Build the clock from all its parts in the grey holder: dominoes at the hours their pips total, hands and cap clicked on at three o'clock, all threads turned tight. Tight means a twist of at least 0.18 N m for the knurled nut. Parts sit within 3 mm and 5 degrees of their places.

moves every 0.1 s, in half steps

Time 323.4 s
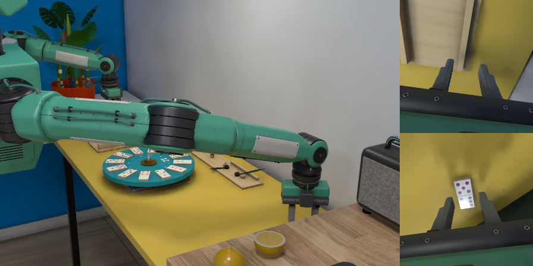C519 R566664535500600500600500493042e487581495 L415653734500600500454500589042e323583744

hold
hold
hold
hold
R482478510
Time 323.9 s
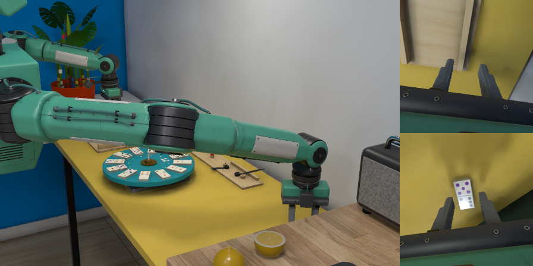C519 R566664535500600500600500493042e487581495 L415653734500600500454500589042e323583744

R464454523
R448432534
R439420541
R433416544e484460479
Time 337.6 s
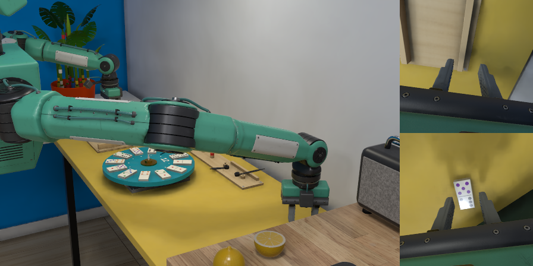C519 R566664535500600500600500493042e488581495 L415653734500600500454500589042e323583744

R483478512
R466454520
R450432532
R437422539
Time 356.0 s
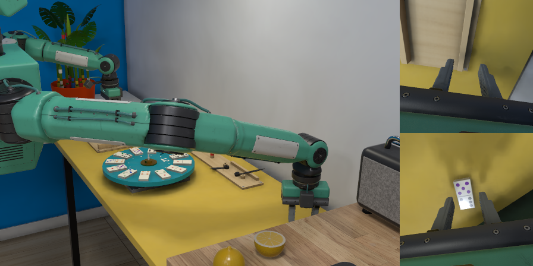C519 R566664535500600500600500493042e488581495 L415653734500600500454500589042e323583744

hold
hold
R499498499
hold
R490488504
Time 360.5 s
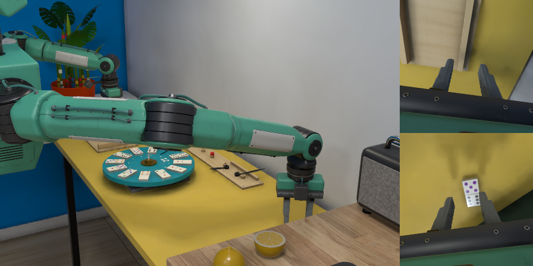C519 R564662536499600500600501493042e486578493 L415653734500600500454500589042e323583744

R525528485
hold
hold
hold
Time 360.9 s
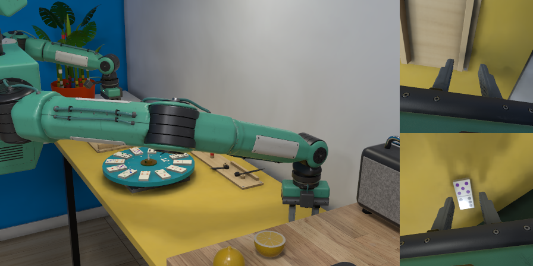C519 R566664535500600500600500493042e488581495 L415653734500600500454500589042e323583744

hold
hold
R482478510
R464454523e490468485
R447432532
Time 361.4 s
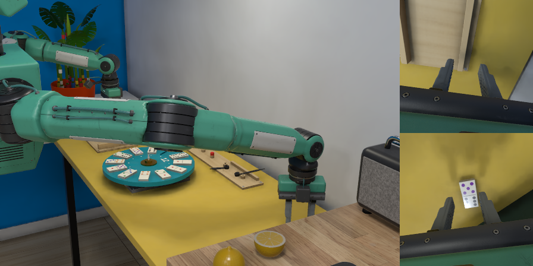C519 R563660538500600500600500493042e486578493 L415653734500600500454500589042e323583744

R437420539
R433416544
R430420547
R423436551
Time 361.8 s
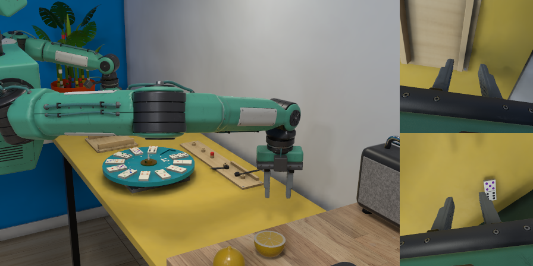C519 R550643547501600500600499493042e482570486 L415653734500600500454500589042e323584744

R415454557
R408474561e494480497
R404488563e499482504
R402496564e503486511
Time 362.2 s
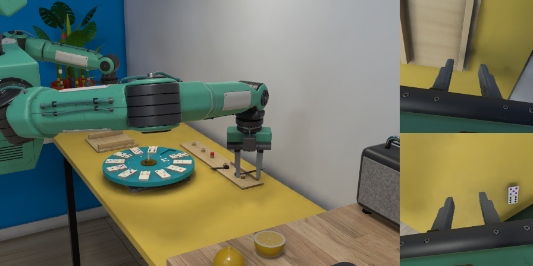C519 R531637560501600500600499493042e480565484 L415653734500600500454500589042e323583744

R402500564e507488518
R405500564e510488524
R405500564e513486532
R408502561e515486536
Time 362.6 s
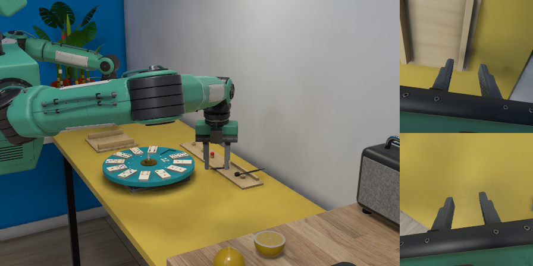C519 R511637574501600500600499493042e481563488 L415654734500600500454500589042e323583744

R415506557e518488542
R433512544e516494538
R454516528e512498528
R478510512
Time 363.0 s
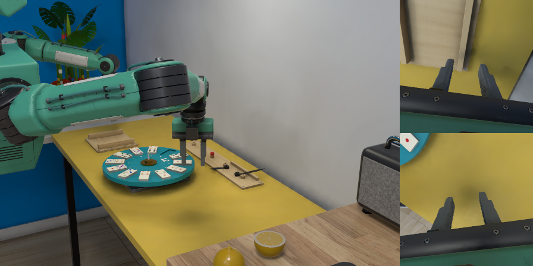C519 R497639584501600500600499493042e484561495 L415654734500600500454500589042e323583744

hold
R499498499501498501500
hold
hold
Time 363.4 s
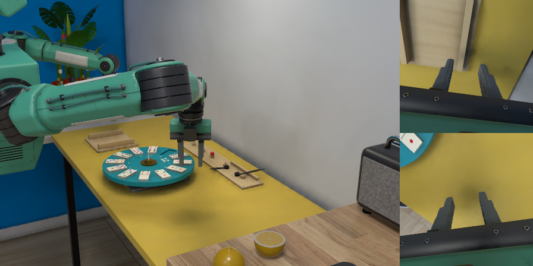C519 R496640584500600500600500494042e484561496 L415653734500600500454500589042e323584744

R521496484
R546492467
R570492451
R584496439
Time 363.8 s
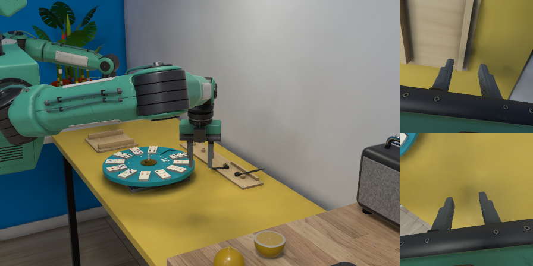C519 R505639578500600500600500494042e483563491 L415653734500600500454500589042e323584744

R591498435e490512473
R591498435e491506480
R592498436
R591500435
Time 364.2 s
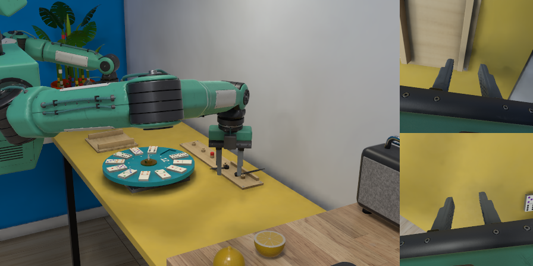C519 R524639565499600500600501494042e480565485 L415653734500600500454500589042e323583744

R591502435
R591506437
R588520440e510514513
R582538443e515518520
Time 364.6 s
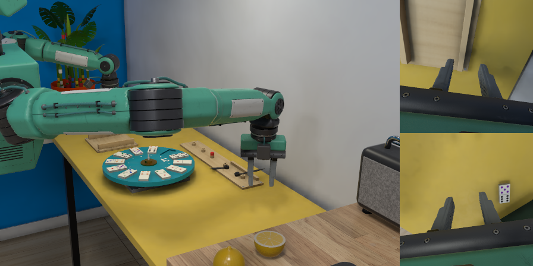C519 R544641551499600500600501494042e481569485 L415653734500600500454500589042e323583744

R575556448e519524526
R568570452e520528531
R561574456
R556570462
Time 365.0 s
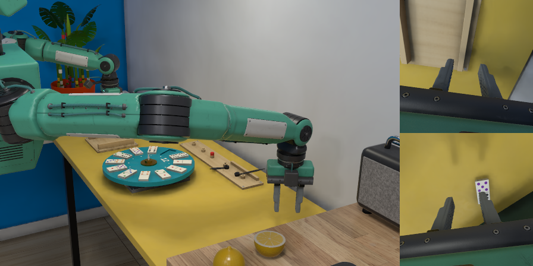C519 R559655540499600500600501494042e485575491 L415653734500600500454500589042e323583744

R546556469
R532538478500500497500
R514518488
R503504497
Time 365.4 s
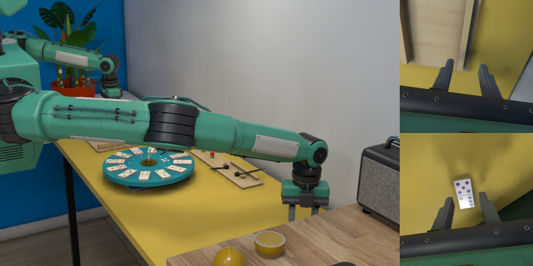C519 R566664535500600500600500494042e488580495 L415653734500600500454500589042e323583744

R499498501
hold
hold
hold
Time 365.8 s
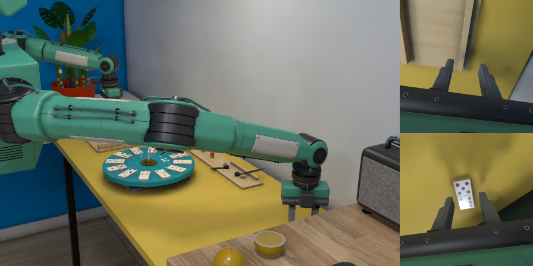C519 R566664535500600500600500494042e488580495 L415653734500600500454500589042e323583744

R482476510
R465454522
R448432534
R437422539
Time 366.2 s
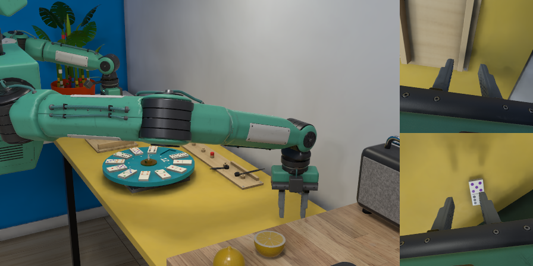C519 R559654541501600500600499494042e485576491 L415653734500600500454500589042e323583744

R433416544
R430420547e483464481
R422434552e486468486
R412452557e490474493
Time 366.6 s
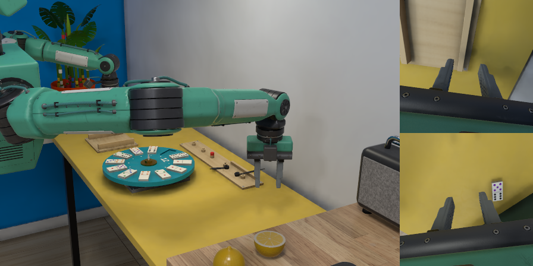C519 R543639552501600500600499494042e481568485 L415653734500600500454500589042e323583744

R408474561e494484497
R404490563e500486506
R404498563
R404500563
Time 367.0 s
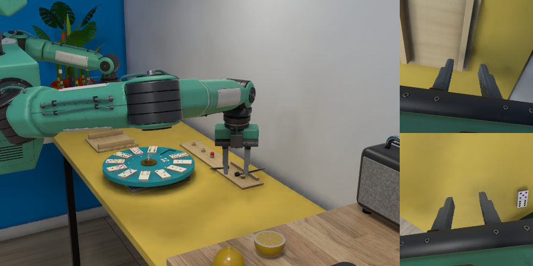C519 R524637565501600500600499494042e480565485 L415653734500600500454500589042e323583744

R404500566
R405500564e513484532
R408502561e515480539
R413506555500500503500
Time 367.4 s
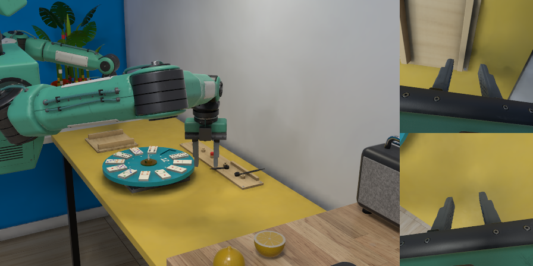C519 R504637579501600500600499494042e482561490 L415653734500600500454500589042e323583744

R433512544
R457516528
R478510512
hold
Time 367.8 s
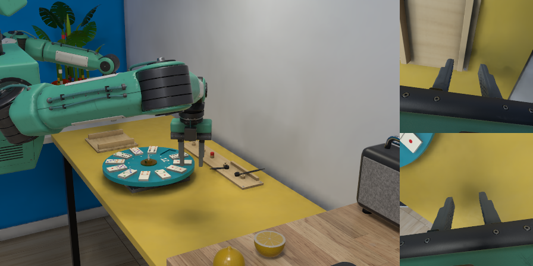C519 R496640584500600500600500494042e484561496 L415654734500600500454500589042e323583744

hold
hold
R521496484
R545492468
R567494451e488510469
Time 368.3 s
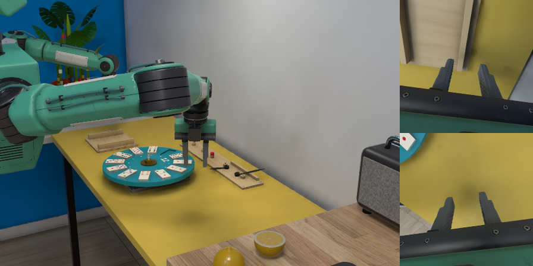C519 R499639582500600500600500494042e484562493 L415654734500600500454500589042e323583744

R584496439e487510468
R592498436e490514473
R592498436e491514478
R591498435e494514483
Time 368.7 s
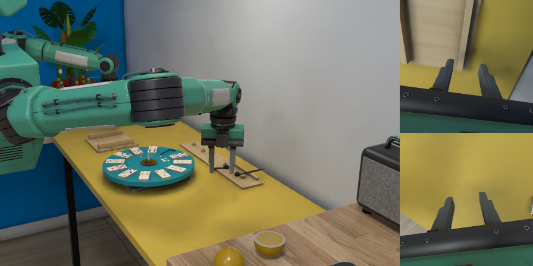C519 R519639568499600500600501494042e481565487 L415653734500600500454500589042e323583744

R591498435500500497500e497512489
R592500436e501508499
R592506436
R586522439
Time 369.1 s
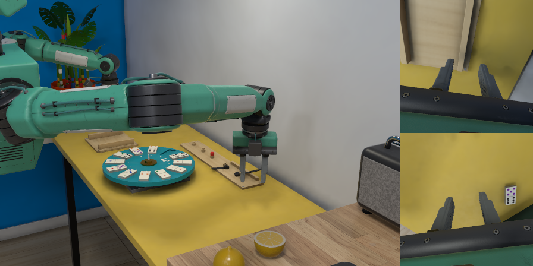C519 R537639556500600500600500494042e480567485 L415653734500600500454500589042e323583744

R582538443
R575558448
R568570452
R561574456
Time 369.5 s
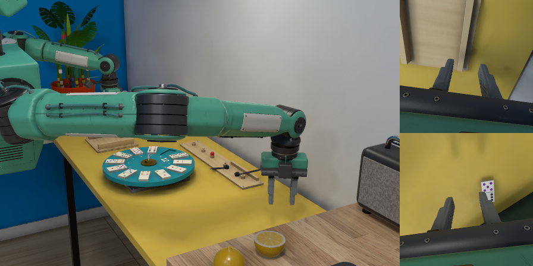C519 R556651543499600500600501494042e484573489 L415653734500600500454500589042e323583744

R557568461
R546556469
R531540480e515518531
R515518490e507510518
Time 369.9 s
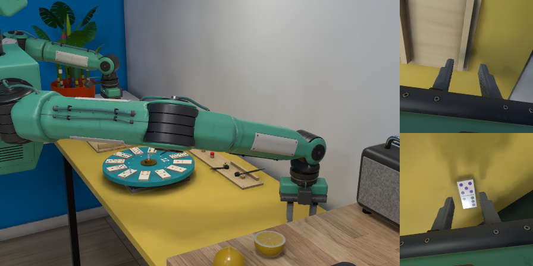C519 R565662536499600500600501494042e487580495 L415653734500600500454500589042e323583744

Re506504511
hold
R497498500
R494496503
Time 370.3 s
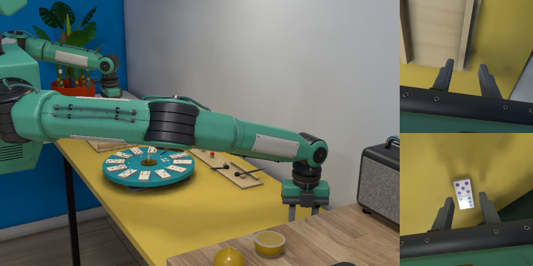C519 R566664535500600500600500494042e488580495 L415653734500600500454500589042e323583744

R482478510
R465456522
R450434532
R437420539
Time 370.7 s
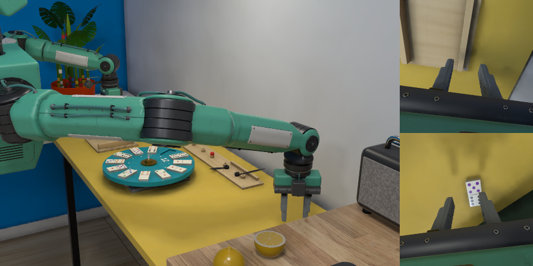C519 R560656540500600500600500494042e485575491 L415653734500600500454500589042e323583744

R433416544
R429422545
R422436552e486470486
R413452558e490472493
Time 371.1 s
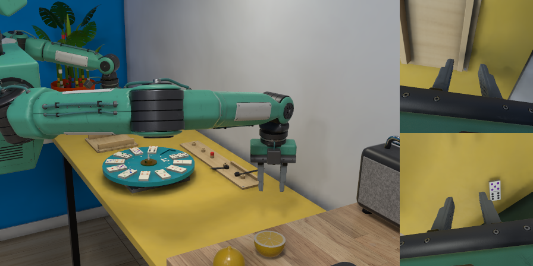C519 R546640550501600500600499494042e481568485 L415653734500600500454500589042e323583744

R408472561e496478501
R404488563
R404498563
R405500564
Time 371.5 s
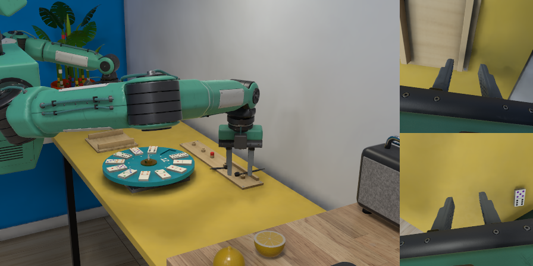C519 R526637563501600500600499494042e480565485 L415653734500600500454500589042e323583744

R404500566
R404500566e513482532
R408502561e515480539
R415506554e515484539
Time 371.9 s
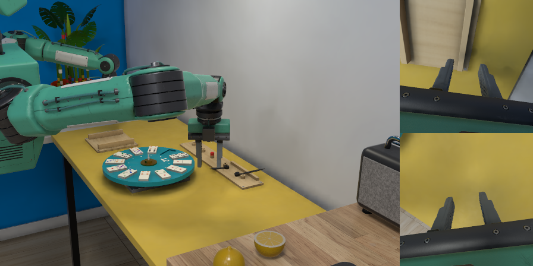C519 R506637577501600500600499494042e482561491 L415653734500600500454500589042e323583744

R434512542
R455514529
R476510513
R492504503
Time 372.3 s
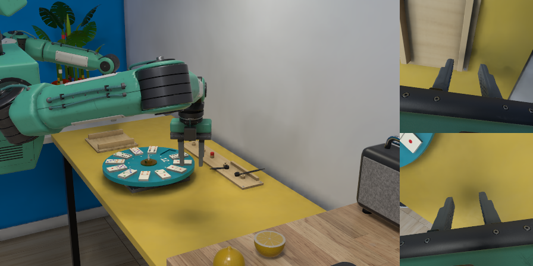C519 R496640584501600500600499494042e484560496 L415654734500600500454500589042e323583744

hold
hold
R521494484
R545492468
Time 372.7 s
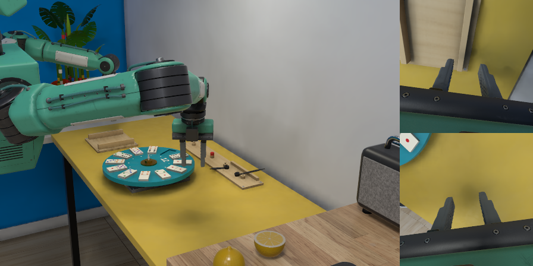C519 R499639583501600500600499494042e484561495 L415654734500600500454500589042e323583744

R568492449
R584496439e487512468
R591498435e488510472
R592498436e493514479
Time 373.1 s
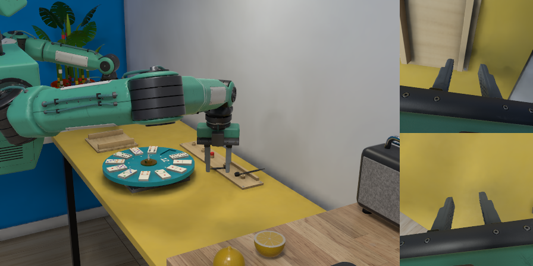C519 R514639572500600500600500494042e481563488 L415653734500600500454500589042e323583744

R591498435e495514485
R591500435e498512493
R591500435e501510499
R591506437
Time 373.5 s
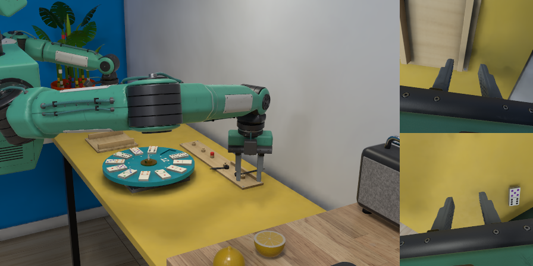C519 R536639556500600500600500494042e480566485 L415653734500600500454500589042e323584744

R588520440
R584540442
R575558448
R568570452
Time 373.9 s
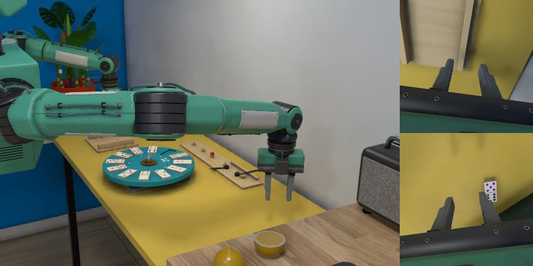C519 R554649544499600500600501494042e483571487 L415653734500600500454500589042e323583744

R561574456e523530536
R557568461
R546554469
R531540480
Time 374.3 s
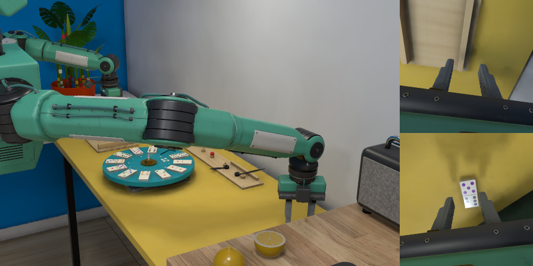C519 R565662536499600500600501494042e487578494 L415653734500600500454500589042e323583744

R514520488
hold
hold
hold
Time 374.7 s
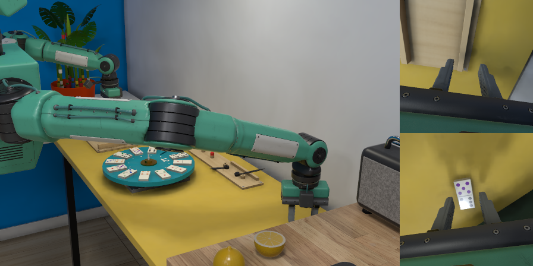C519 R566664535500600500600500494042e488580495 L415653734500600500454500589042e323583744

hold
R482478510
R465454522
R448430534
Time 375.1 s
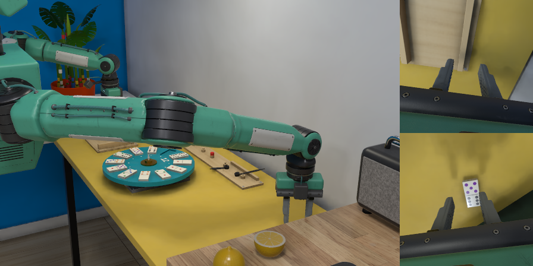C519 R563660538500600500600500494042e486577493 L415653734500600500454500589042e323583744

R437420539
R433418544
R430422547
R423434551e487464490
